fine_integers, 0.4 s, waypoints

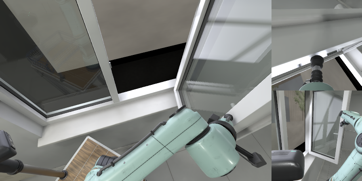R 571 -408 1550, 82 -27 -50, -53 -5 -85, 40. Camera 282 -258 1987, 47 30 -83, 48 -88 -5
57135,-40754,155011,-15829,17478,-11823,4000

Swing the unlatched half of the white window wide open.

51865,-37368,157511,-15833,17480,-11830,4000
